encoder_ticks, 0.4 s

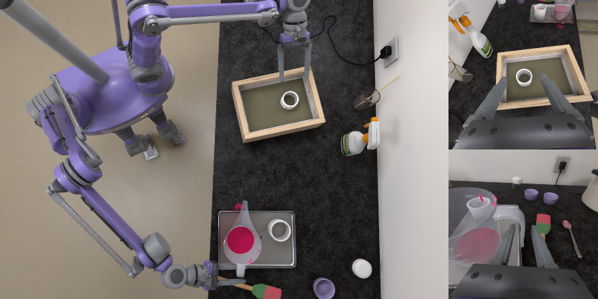R joints -13 56 104 60 48 109, 767 157 83, 48 77 -42, 84 -54 -4, 34. L joints 78 13 108 50 92 87, 258 600 187, 68 -19 -71, -27 -96 0, 73. Torso joints 321. Camera 485 222 1147, -11 6 -99, 45 89 1
1906,2682,3231,2727,2595,3286,34,2931,2199,3272,2617,3092,3038,73,321

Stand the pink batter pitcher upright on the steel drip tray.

1915,2651,3245,2731,2604,3280,34,2931,2198,3272,2618,3092,3037,73,321
